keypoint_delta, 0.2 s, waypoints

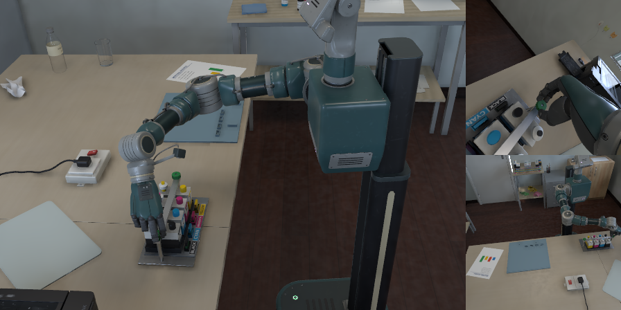R -235 908 978, 0 100 0, 22 0 -98, 14, tips 8 32 124, 25 59 125, 6 64 125, -10 40 58, -21 40 53. Base. Camera 1768, -3 57 82, 100 5 0

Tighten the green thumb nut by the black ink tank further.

R498499499509501487495500512t514527490i497489496m500487494r500501499l500501499 B500500500
